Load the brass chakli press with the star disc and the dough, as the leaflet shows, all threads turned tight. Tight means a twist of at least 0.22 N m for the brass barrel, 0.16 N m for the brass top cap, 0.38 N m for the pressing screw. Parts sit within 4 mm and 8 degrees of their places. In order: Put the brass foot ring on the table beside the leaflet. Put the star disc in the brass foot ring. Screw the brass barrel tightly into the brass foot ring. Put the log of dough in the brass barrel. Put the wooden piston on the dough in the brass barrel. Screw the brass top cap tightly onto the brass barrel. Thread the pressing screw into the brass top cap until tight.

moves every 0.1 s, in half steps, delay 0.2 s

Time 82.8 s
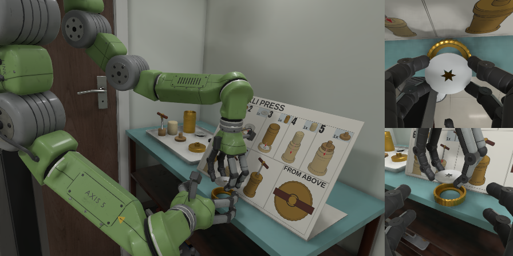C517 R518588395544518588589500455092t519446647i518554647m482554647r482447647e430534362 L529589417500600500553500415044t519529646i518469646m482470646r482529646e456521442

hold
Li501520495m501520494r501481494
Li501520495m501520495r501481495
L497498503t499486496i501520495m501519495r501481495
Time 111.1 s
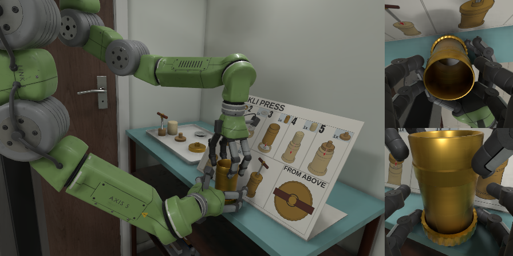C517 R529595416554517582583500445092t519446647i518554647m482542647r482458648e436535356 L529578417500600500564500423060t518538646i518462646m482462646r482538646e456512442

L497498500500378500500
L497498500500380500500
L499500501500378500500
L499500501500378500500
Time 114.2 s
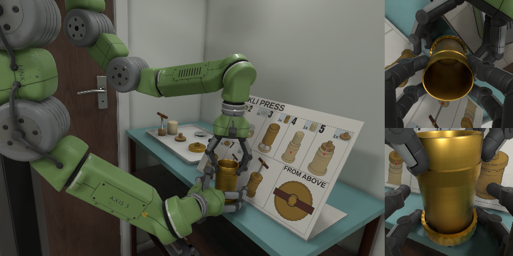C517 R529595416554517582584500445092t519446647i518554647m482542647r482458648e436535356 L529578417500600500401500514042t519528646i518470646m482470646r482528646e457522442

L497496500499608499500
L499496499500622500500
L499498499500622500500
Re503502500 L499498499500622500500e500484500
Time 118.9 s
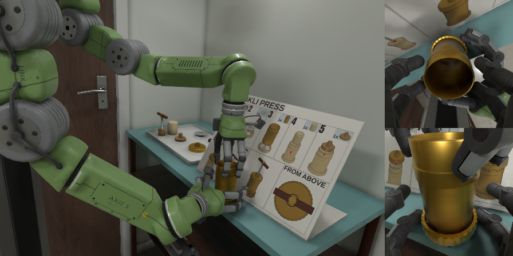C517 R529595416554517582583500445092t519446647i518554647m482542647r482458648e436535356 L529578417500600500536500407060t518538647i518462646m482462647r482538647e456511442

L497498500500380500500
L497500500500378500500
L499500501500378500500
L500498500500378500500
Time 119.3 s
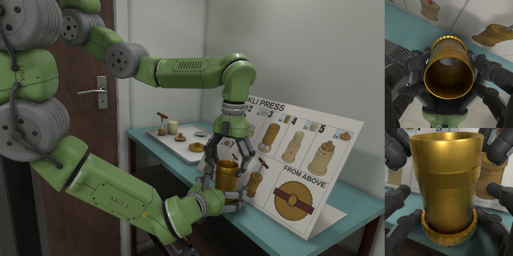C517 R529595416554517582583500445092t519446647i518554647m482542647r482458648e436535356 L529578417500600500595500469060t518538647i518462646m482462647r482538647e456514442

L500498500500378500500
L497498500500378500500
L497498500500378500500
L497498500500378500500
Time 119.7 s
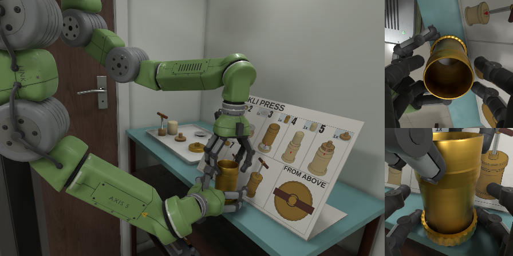C517 R529595416554517582583500445092t519446647i518554647m482542647r482458648e436535356 L529578417500600500584500554060t518538647i518462646m482462647r482538647e456516442

L497500500500378500500
L497500500500378500500
L499498501500378500500
L499498501500378500500
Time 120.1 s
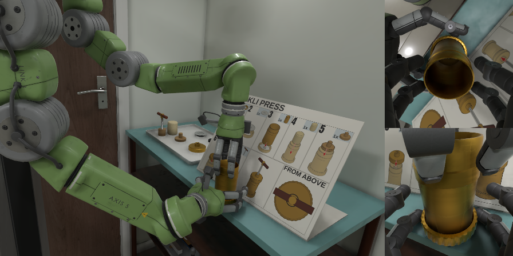C517 R529595416554517582583500445092t519446647i518554647m482542647r482458648e436535356 L529578417500600500511500599060t518538647i518462646m482462647r482538647e456519442

L499498501499378499500
L497500500499378499500
L497500500500378500500
L497498500500386500500
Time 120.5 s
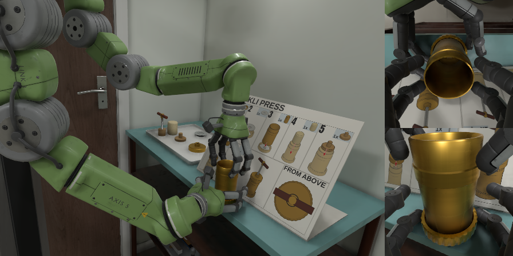C517 R529595416554517582583500445092t519446647i518554647m482542647r482458648e436535356 L529578417500600500430500571060t518538647i518462646m482462647r482538647e456521442

L499498501500426500500
hold
hold
hold
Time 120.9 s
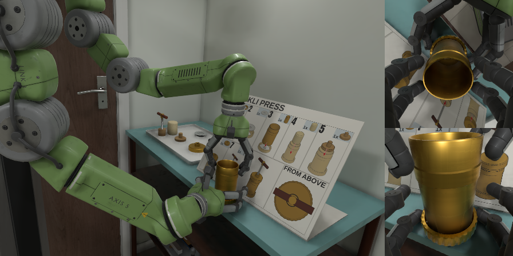C517 R529595416554517582583500445092t519446647i518554647m482542647r482458648e436535356 L529578417500600500401500514060t518538647i518462646m482462647r482538647e457522442

hold
hold
L497502500
hold
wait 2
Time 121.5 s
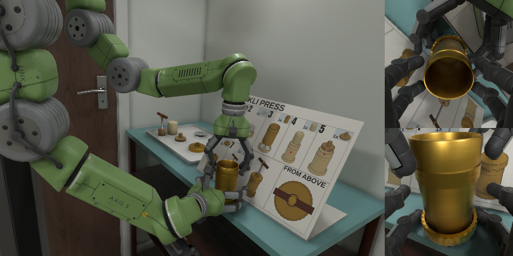C517 R529595416554517582583500445092t519446647i518554647m482542647r482458648e436535356 L529578417500600500401500514060t518538647i518462646m482462647r482538647e457522442

Lt500495500i500505500m500505500r500495500
hold
Lt500495500i500505500m500505500r500495500
Lt500495500i500505500m500505500r500495500
Lt500495500i500505500m500505500r500495500
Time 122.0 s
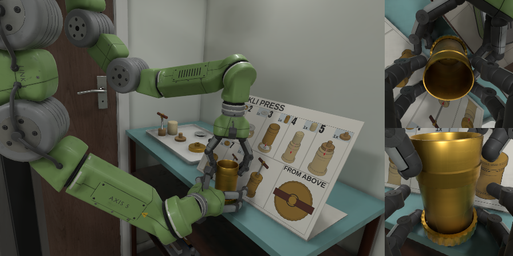C517 R529595416554517582583500445092t519446647i518554647m482542647r482458648e436535356 L529578417500600500401500514049t518532647i518467647m482467647r482533647e457522442

Lt500498500i500499500m500501500r500495500
Lt500493498i500510498m500510498r500490498
Lt500480494i500529491m500529491r500472491
Lt500468487i500545480m500545480r500457480
Lt500466485i500547476m500547476r500454476
L497498500500524500500i500546477m500546477r500454477
Re500502500 L497496500499568499500e500488500
L499496499500602500500t499468486
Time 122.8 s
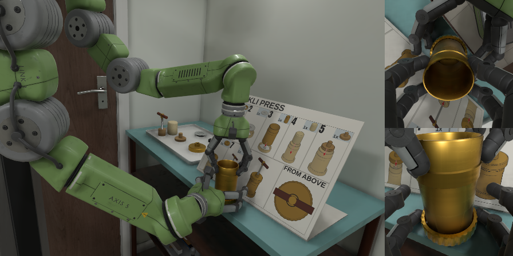C517 R529595416554517582584500445092t519446647i518554647m482542647r482458648e436535356 L529578417500600500401500516043t519529646i518470646m482470646r482529646e457522442

L497496500500614500500
L497498500500616500500
L497498500500616500500
L497496500500614500500
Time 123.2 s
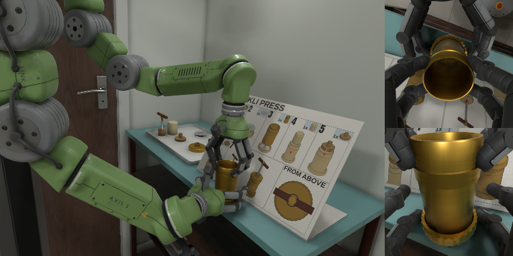C517 R529595416554517582583500445092t519446647i518554647m482542647r482458648e436536356 L529578417500600500436500577043t520528646i518470646m482470646r482529646e456520442

L497498500500614500500
L497498500500614500500
L497496500500616500500
L497498500500616500500
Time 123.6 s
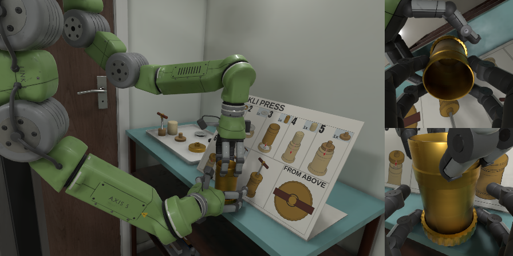C517 R529595416554517582583500445092t519446647i518554647m482542647r482458648e436536356 L529579417500600500514500599043t520529646i518470646m482470646r482529646e456518442

L497498500500616500500
L497498500500614500500
Re503502500 L497498500500614500500e503480500
L497498500500614500500
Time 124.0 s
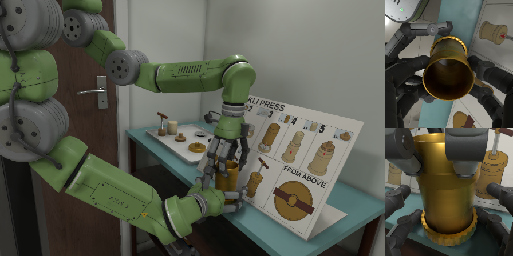C517 R529595416554517582583500445092t519446647i518554647m482542647r482458648e436536356 L529579417500600500583500555043t520529646i518470646m482470646r482529646e456516442

L497500500500616500500
L497504500500616500500
L496506502500616500500
L497508503501614499500
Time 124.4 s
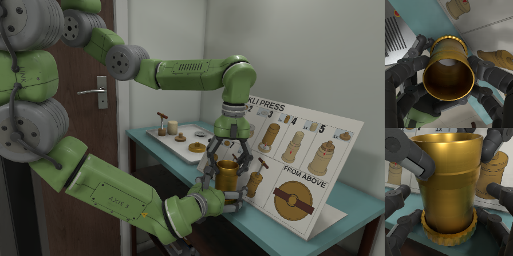C517 R529595416554517582583500445092t519446647i518554647m482542647r482458648e436536356 L529579417500600500597500475043t520528646i518470646m482471646r482529646e457513442

L499508501500614500500
L499510501500600500500i501546477m501545478r501456478
L499510501500576500500
L497508503500556500500t498469487i501546478m501545478r501456478
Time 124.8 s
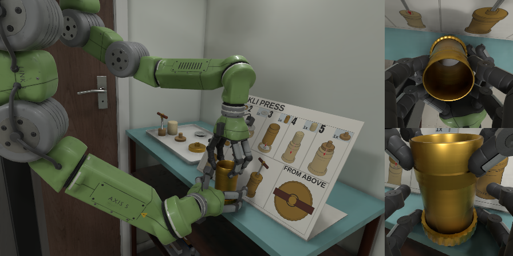C517 R529595416554517582583500445092t519446647i518554647m482542647r482458648e436536356 L529579416500600500548500412043t520528645i518469646m482470646r482529646e457511442

L497508503500548500500i501546477m501545477r501456478
L499508501500548500500i501547477m501545478r501456478
L499508501500548500500i501547477m501545478r501456478
L499508501500548500500i501547477m501545478r501456478
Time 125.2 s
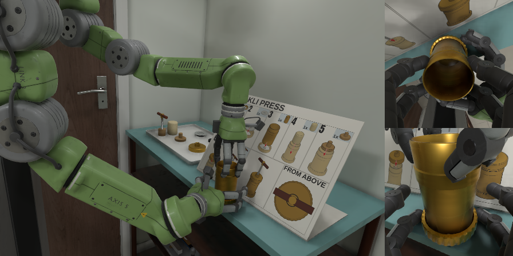C517 R529595416554517582583500445092t519446647i518554647m482542647r482458648e436536356 L529579417500600500508500400043t520528646i518470646m482471646r482529646e457510442

L499508501500550500500i502547477m502545478r502456478
L497508500500540500500i502547477m502545478r502456478
Li502547477m502545478r502456478
Li502547477m502545478r502456478
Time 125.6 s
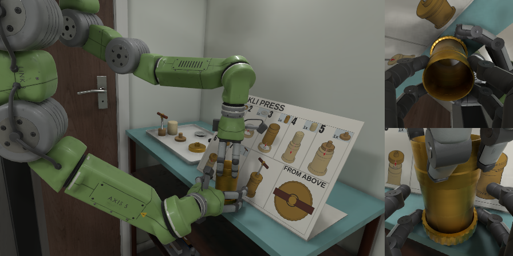C517 R529595416555517582583500444092t519446647i518554647m482542647r482459648e436536356 L529579417501600500475500403042t520528645i518470646m482471646r482529646e457509442

Li502546477m502545478r502456478
Li502546477m502545478r502456478
L497506500t499484495i501526492m501525492r501476492
L497502500t500501500i500501500m500501500r500499500
L497500500i500499500m500499500r500501500
L497496500t500501500i500499500m500499500r500501500
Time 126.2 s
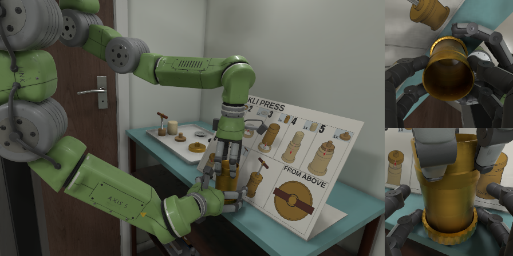C517 R529595416555517582583500444092t519446647i518554647m482542647r482459648e436536356 L529579417500600500471500404043t520528646i518469646m482470646r482529646e457509442

Lt500501500i500499500m500499500r500501500
L497496500t500502500i500499500m500499500r500501500
L497496500t499507500i500495500m500494500r500507500
L497496500t498507500i500494500m500493500
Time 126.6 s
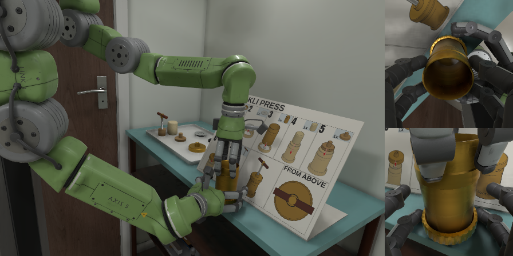C517 R529595416554517582583500445092t519446647i518554647m482542647r482459648e436536356 L529579417500600500470500405049t520531646i518466646m482467646r482531646e456509442

L497486500i500496500m500495500
L497472500t499502500i500499500m500498500
L494458516500498500500t500501500i500501500
L485450540500494500500t500500501r500500501
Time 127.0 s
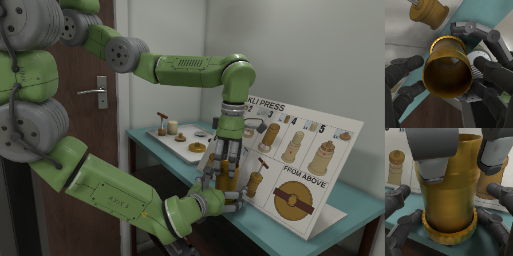C517 R529595416554517582583500445092t519446647i518554647m482542647r482459648e436536356 L529576417500600500470500405061t519538646i518461646m482462646r482538646e456508442

L474454569500488500500
L465466591499482501500
Re500500500 L462478603500480503500e455488534
L460484608501480501500e456490530
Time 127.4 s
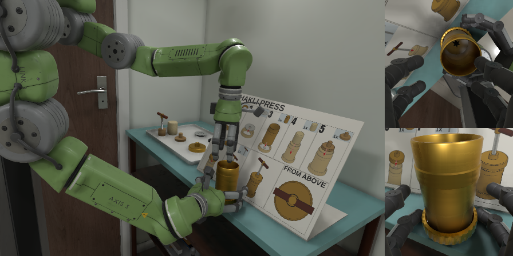C517 R529595416554517582584500445092t519446647i518554647m482542647r482459648e436536356 L526567427501600500476500403060t519538647i518462646m482462646r482538647e449506448

L460486608501480501500e457502526
L460490608501480501500e461508521
L462492609501480501500e467506518
L462494609501482501500e472508515
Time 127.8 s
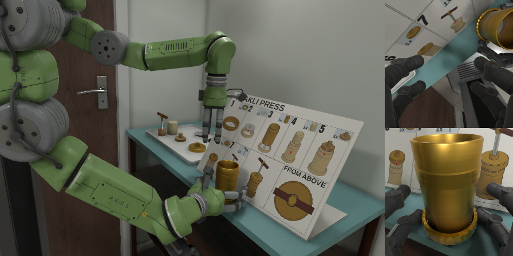C517 R529595416554517582584500445092t519446647i518554647m482542647r482459648e436536356 L518564449501600499490499400060t519538647i518462646m482462646r482538647e439506453

Re500496500 L460496608501482501500e478510512
L460498608503480500500
L460500608503480500500
L459502609501480501500
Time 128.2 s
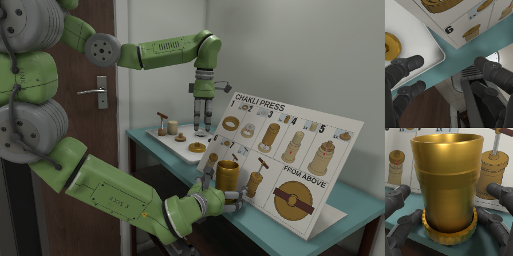C517 R529595416554517582583500445092t519446647i518554647m482542647r482459648e436536356 L510562472501600499504499400060t519538647i518462646m482462646r482538647e434507456

L459502609501480501500
L462502609501480501500
L460506608501480501500
L460506608501480501500
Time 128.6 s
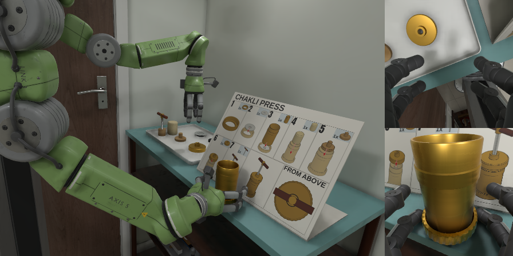C517 R529595416554517582584500445092t519446647i518554647m482542647r482459648e436536356 L502563494501600499518499402060t519538647i518462646m482462646r482538647e434507460

L460510608503480500500
L460512608503480500500
L460514608501480501500
L460518608501480501500
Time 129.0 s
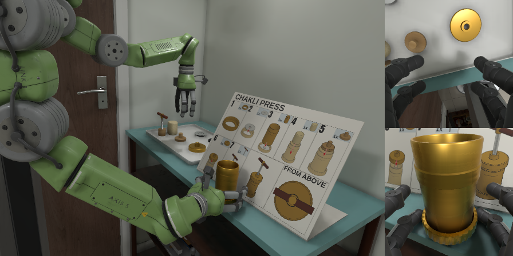C517 R529595416554517582584500445092t519446647i518554647m482542647r482459648e436536356 L494565517501600499532499405060t519538647i518462646m482462646r482538647e437507467

L462524603503482500500
L464532600503482500500
L468540588503482500500
L476546565503486500500
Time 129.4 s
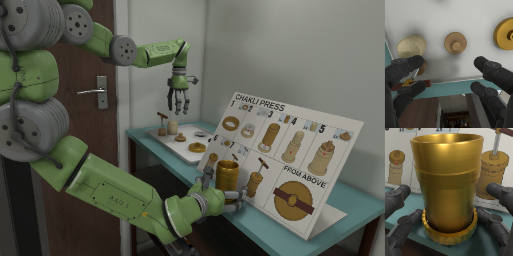C517 R529595416554517582584500445092t519446647i518554647m482542647r482459648e436536356 L486569539500600499545499411060t519538647i518462646m482462646r482538647e441507479

L483546539503490500500
L492540517
L497526503
L500512497
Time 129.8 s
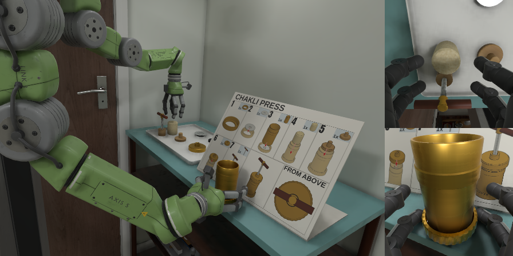C517 R529595417554518582583500445092t519446647i518554647m482542647r482459648e436536356 L482579552500600499553499415060t519538647i518462646m482462646r482538647e443509486

hold
hold
hold
hold
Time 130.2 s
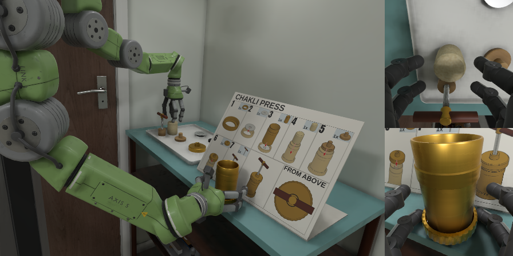C517 R529595416554517582583500445092t519446647i518554647m482542647r482459648e436536356 L482581552500600500553500415060t519538647i518462646m482462646r482538647e443510486

hold
L498498496
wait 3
Rt500510500i500495500m500501500r500499499 L498508496t500495500i500505500m500505500r500495500
L498520496
Ri500495500m500500499 L498522496t500499500i500501500m500501500r500499500
